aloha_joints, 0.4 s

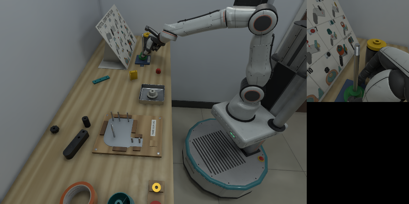R joints 44 9 104 -60 38 103, 501 -530 906, 48 -23 -85, -36 -93 5, 14, tips 21 41 176, 22 89 178, 9 63 89, -14 60 80, -31 59 72. Torso joints 305. Base. Camera 815 475 1481, -26 -66 -70, -94 35 2
[0.773, 0.161, 1.817, -1.054, 0.661, 1.798, 0.10, 0.021, 0.041, 0.176, 0.022, 0.089, 0.178, 0.009, 0.063, 0.089, -0.014, 0.060, 0.080, -0.031, 0.059, 0.072, 0.305, 0.000, 0.000, 0.000]

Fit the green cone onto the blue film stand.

[0.772, 0.168, 1.823, -1.070, 0.655, 1.821, 0.00, 0.023, 0.051, 0.174, 0.023, 0.079, 0.176, 0.009, 0.063, 0.089, -0.014, 0.061, 0.079, -0.030, 0.059, 0.073, 0.305, 0.000, 0.000, 0.000]
